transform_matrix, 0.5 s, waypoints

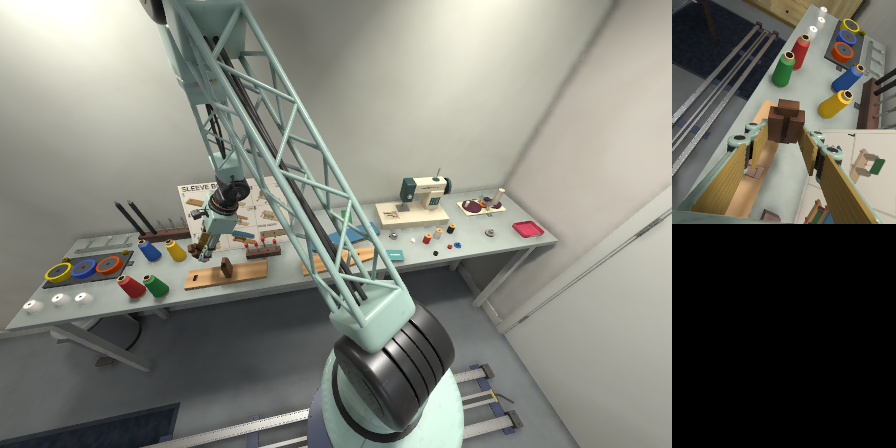R 777 18 155, 37 44 -82, 89 -42 18, 50. Base. Camera 30 146 850, 44 -56 -70, -79 -61 0
matrix: 0.267 0.890 0.369 0.777 0.796 -0.420 0.437 0.018 0.544 0.177 -0.820 0.155; gripper: 0.050
base: 0.000 0.000 0.000

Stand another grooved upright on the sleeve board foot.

matrix: 0.445 0.749 0.491 0.797 0.505 -0.663 0.553 0.077 0.739 0.001 -0.673 0.094; gripper: 0.040
